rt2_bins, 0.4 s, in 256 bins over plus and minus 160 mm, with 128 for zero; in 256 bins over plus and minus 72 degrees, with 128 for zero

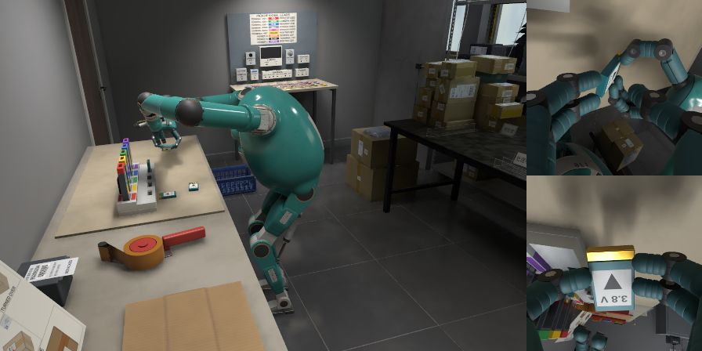R 491 10 93, 1 60 -80, -95 -24 -18, 32, tips 0 -27 130, 12 22 131, -12 22 131. L 504 70 166, 0 -60 -80, 30 -77 57, 24, tips 0 21 146, 12 -20 147, -12 -20 146. Base. Camera 160 1725 637, -6 -92 -38, -100 8 -3

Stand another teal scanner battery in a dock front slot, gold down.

0 131 119 128 140 146 109 220 128 128 128 128 128 128 128 128 128 123 118 118 118 110 110 207 128 128 128 128 128 128 128 128 128 128 128 128
